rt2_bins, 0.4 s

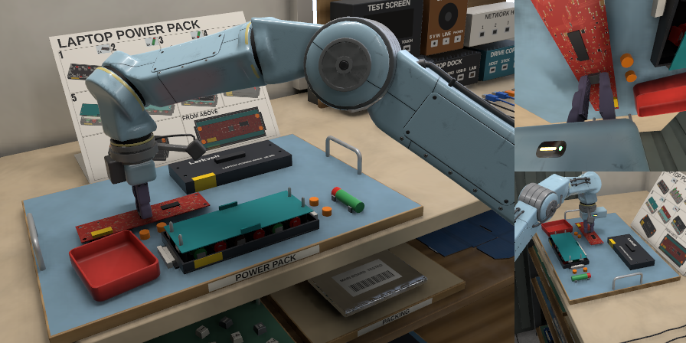R 584 401 43, -1 0 -100, -100 2 1, 15. Base. Camera -128 553 416, 82 -40 -42, -47 -88 -6

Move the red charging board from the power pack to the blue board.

0 128 129 121 128 128 128 149 128 128 128
